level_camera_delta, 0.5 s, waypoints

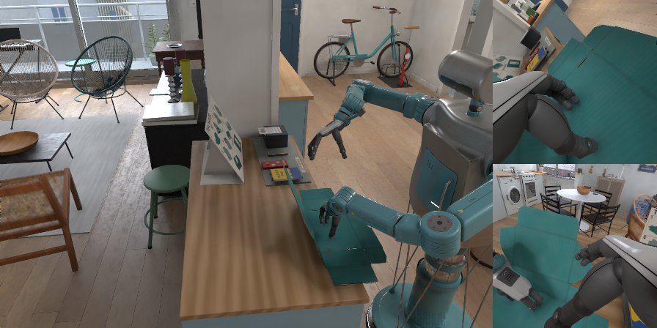R 286 649 1166, 1 83 -56, -100 -2 -5, 96, tips 15 -13 123, 21 106 124, 4 106 125. L 277 860 1020, -8 100 0, 10 1 -100, 62, tips 15 -8 124, 22 -85 125, 4 -85 125. Base. Camera 1737, -1 50 86, 100 2 0

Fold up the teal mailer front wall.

R528581516445508498500t501500500i500499500m500500500 L498513497496499500501t501499501i497498500m500500500 B500500500
